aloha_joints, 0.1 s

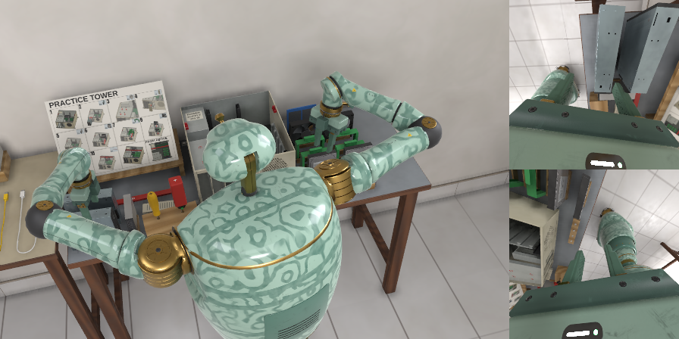R joints 71 92 -54 123 -111 118 64, 323 -388 1081, -6 20 -98, -94 -33 -1, 38. L joints 108 46 -115 79 126 -90 117, 553 336 980, 1 3 -100, 86 -51 -1, 72. Torso joints 346. Base. Camera -713 346 2238, 64 -30 -70, -47 -88 -6
[1.876, 0.798, -2.007, 1.386, 2.194, -1.566, 2.041, 0.65, 1.247, 1.612, -0.934, 2.152, -1.937, 2.053, 1.120, 0.34, 0.346, 0.000, 0.000, 0.000]

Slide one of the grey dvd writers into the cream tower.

[1.831, 0.730, -2.008, 1.255, 2.193, -1.528, 2.103, 0.65, 1.247, 1.612, -0.934, 2.153, -1.936, 2.053, 1.121, 0.34, 0.346, 0.000, 0.000, 0.000]
